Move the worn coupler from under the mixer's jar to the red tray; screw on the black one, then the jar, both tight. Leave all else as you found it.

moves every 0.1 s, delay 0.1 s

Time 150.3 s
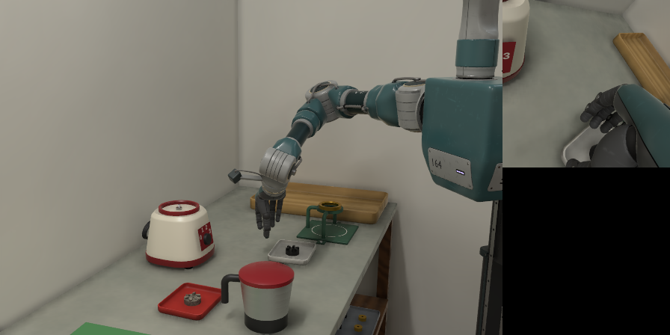C513 R510619588500600500485500599048t515515624i521579626m504578625r487579622l472581610e553541625

B471499464
B486500482
R494502496501500499500
R494502497
hold
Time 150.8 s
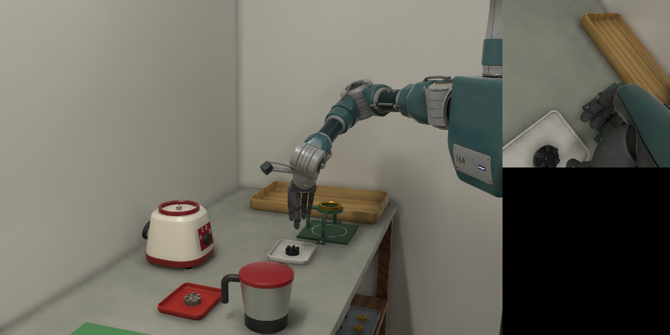C513 R527619600500600500494500600048t515515624i521579626m504578625r487579622l472581610e576541635

hold
hold
hold
hold
hold
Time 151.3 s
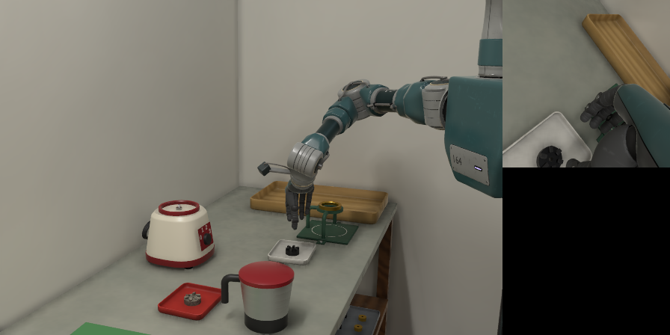C513 R527619600500600500494500600048t515515624i521579626m504578625r487579622l472581610e575541635

R501508496t500503500i500498500r500498500l500498500
R501517492t500508499i500496499m500499500
R500522490t500503499i500498499
R500523490t500499500
R501521493i500501500m500499500
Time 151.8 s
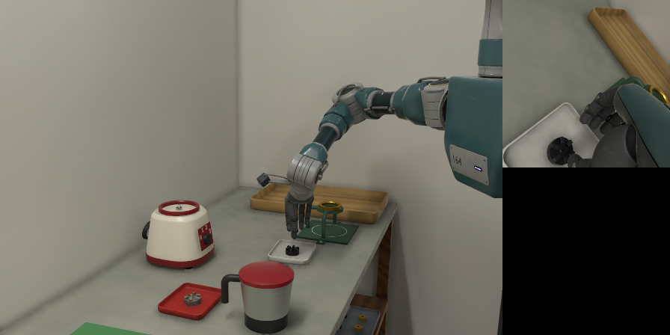C513 R526627597500600500494500600042t515520624i521576625m504577625r487577622l472579609e571543632

R501519496
R501516497
R501514499
R501511499
R501508499
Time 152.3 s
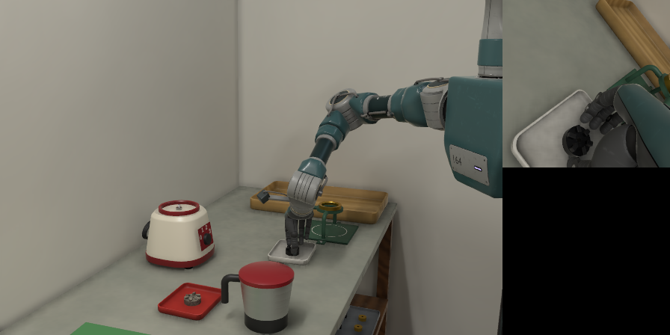C513 R526636596500600500494500600044t515517624i521576625m504576625r487577622l472579610e567547629

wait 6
R501500500
hold
R501500499
hold
hold
Rt500505500i500495500m500495500r500494500l500496500
Rt500511500i500490500m500489500r500489500l500490500
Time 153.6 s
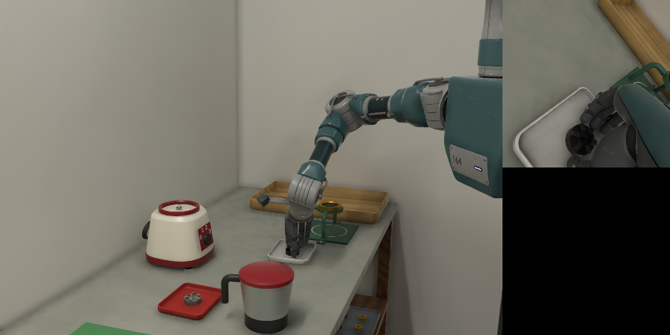C513 R526638596500600500494500600044t515517624i521576625m504576625r487577622l472579609e567548629

Rt500512500i500489500m500489500r500488500l500489500
Rt500511500i500490500r500495500l500490500
R501501500t501507498i500498499m500501499l500498500
Rt502516495i499495497m500499498
Rt503523493i499491497m500497498
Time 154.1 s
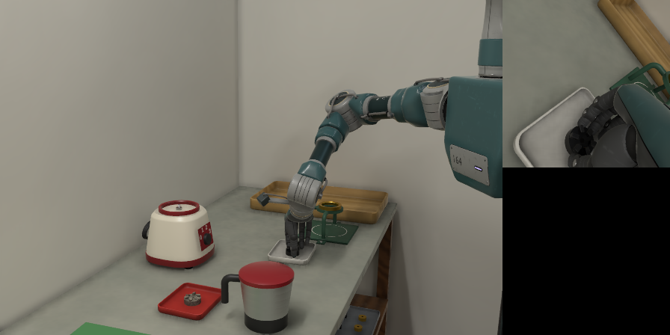C513 R526638596500600500494500600032t515522625i522569626m504568626r487566622l472566610e567548629

Rt502521494i499489497
R501494500i499486497m501493498r500498500l500498500
R501484500m501492498
R500471499
R499459500500498500500
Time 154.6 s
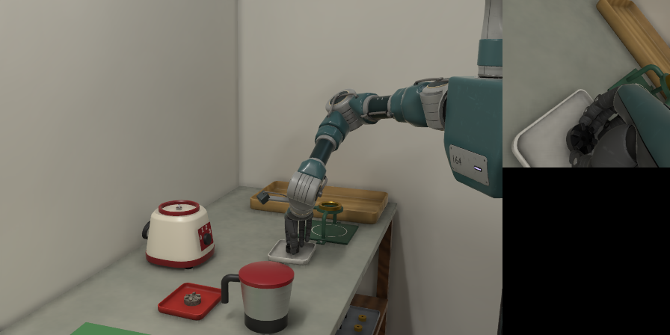C513 R526635596500600500494500600030t515525624i521571625m504569625r487565622l472567610e567547630

R496451502500495500500
R492447504500492500500
R486448508500487500500
R480453512500481500500
R475461515500476500500
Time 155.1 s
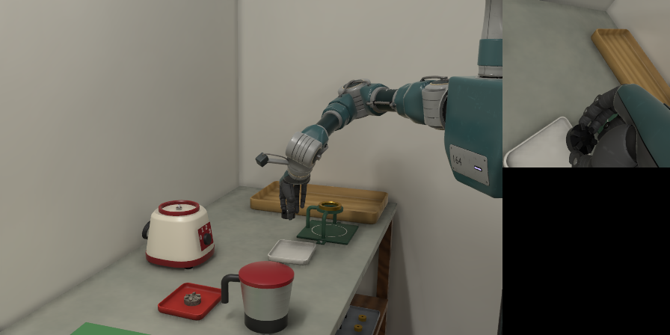C513 R522610598500600500482500598030t515525624i521570625m504569625r487564622l472566610e576539635

R470470518500472500500
R467479520500469500500
R466487521500467500500
R465493522500466501500
R465498522500466501500
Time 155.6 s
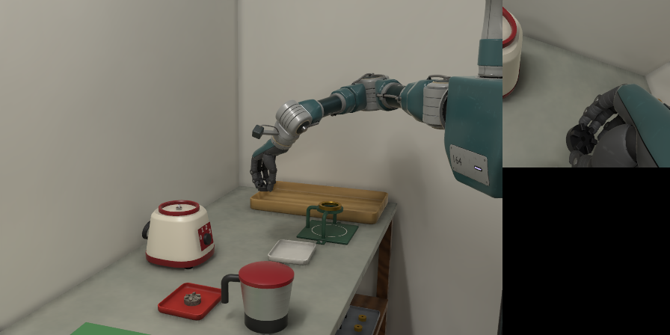C513 R505595608501600500434501575030t515525624i521570625m504569625r487564622l472566610e588536639

R466500521500467501500
R469500520500469501500
R473500517500473501500
R476500514499477501500
R480500512499481501500
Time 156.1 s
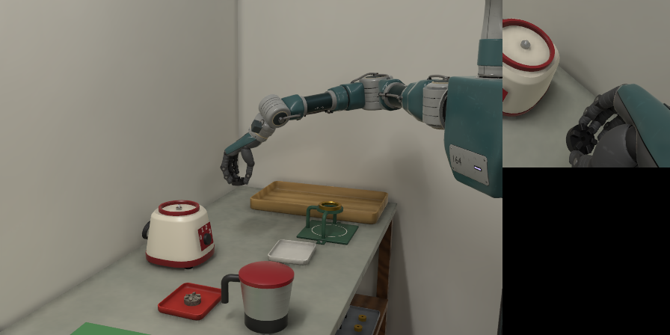C513 R487594619501600501404501526030t515525624i521570625m504569625r487564622l472566610e589536640

R485499510500484501500
R490499506500489501500t500520495
hold
hold
hold
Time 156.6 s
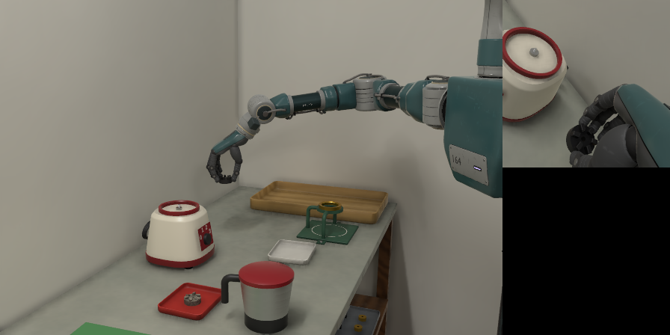C513 R479594624500600500400500502030t514525624i521570625m504569625r487564622l472566610e585536639

hold
hold
Rt503521494i500487497 B501500501
B507500511
B516500528
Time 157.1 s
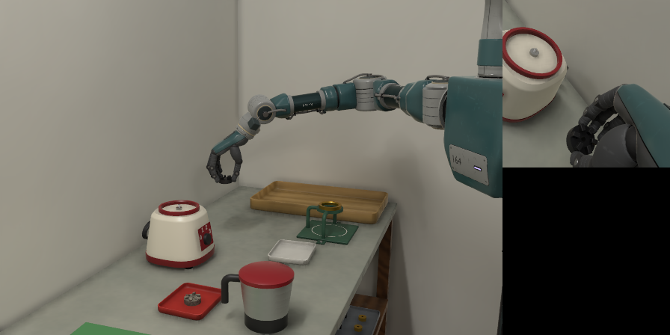C513 R479594623500600500400500502030t514525624i521570625m504569625r487564622l472566610e585536639

B525500545
B529501552
B527501548
B519501533
hold
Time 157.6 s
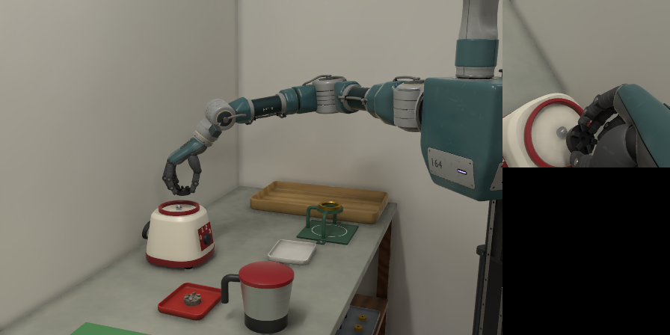C513 R450595593500600500401500486030t514525624i522570625m504569625r487564622l472566610e556536627

hold
hold
hold
hold
hold
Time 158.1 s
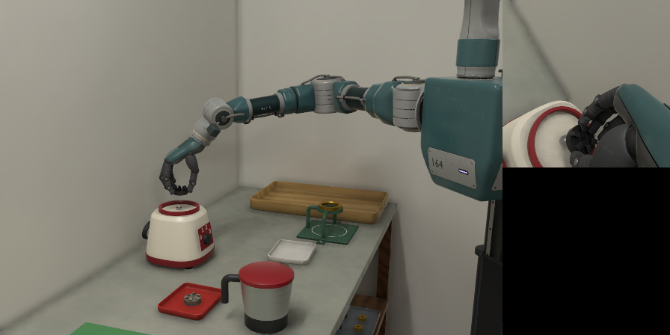C513 R451594593500600500401500485030t514525624i522570625m504569625r487564622l472566610e553536626

hold
Rt504520495
hold
hold
R501505499
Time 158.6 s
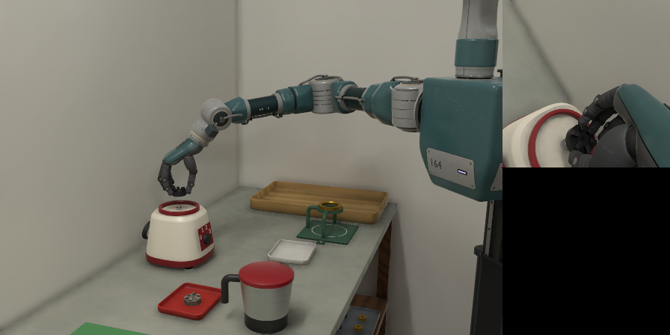C513 R450594592500600500401500485030t516525624i522570625m504569625r487564622l472566610e552536625

R501511498500499500500
R501512498
R501510499t501520494
R501508499
R502507499
